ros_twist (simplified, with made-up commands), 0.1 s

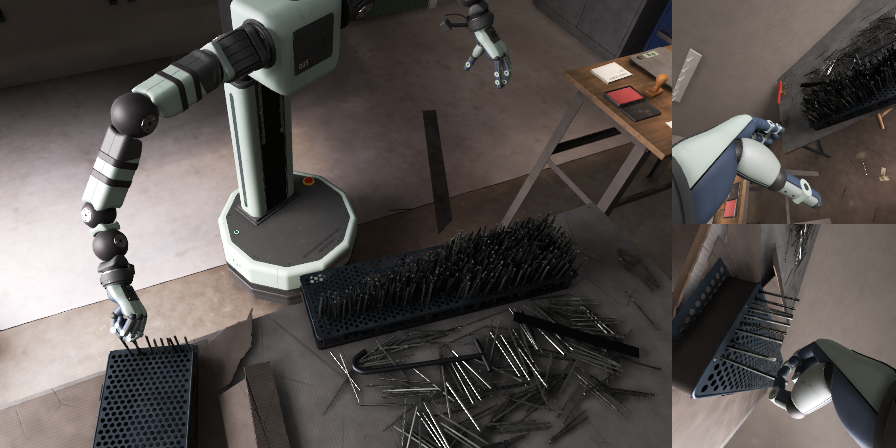R 328 -771 145, 25 -73 -63, 96 27 7, 0, tips 15 32 91, 16 44 92, 5 37 57, -8 35 51. L 504 220 409, 0 0 -100, -100 0 0, 81, tips 13 10 103, 18 -89 104, 3 -89 105, -11 -90 102. Base. Camera 987 -880 1161, -42 49 -76, 73 68 4

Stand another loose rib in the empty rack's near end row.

right_twist: {linear: {x: -0.009, y: 0.011, z: -0.010}, angular: {x: -0.10, y: -0.05, z: 0.00}}
right_gripper: {position: 0.000}
right_thumb: {thumb_x: 0.000, thumb_y: 0.000, thumb_z: 0.000}
right_index: {index_x: 0.000, index_y: 0.000, index_z: 0.000}
right_middle: {middle_x: 0.000, middle_y: 0.000, middle_z: 0.000}
right_ring: {ring_x: 0.000, ring_y: 0.000, ring_z: 0.000}
left_twist: {linear: {x: 0.000, y: 0.000, z: 0.000}, angular: {x: 0.00, y: 0.00, z: 0.00}}
left_gripper: {position: 0.081}
left_thumb: {thumb_x: 0.000, thumb_y: 0.000, thumb_z: 0.000}
left_index: {index_x: 0.000, index_y: 0.000, index_z: 0.000}
left_middle: {middle_x: 0.000, middle_y: 0.000, middle_z: 0.000}
left_ring: {ring_x: 0.000, ring_y: 0.000, ring_z: 0.000}
cmd_vel: {linear: {x: 0.000, y: 0.000}, angular: {z: 0.00}}
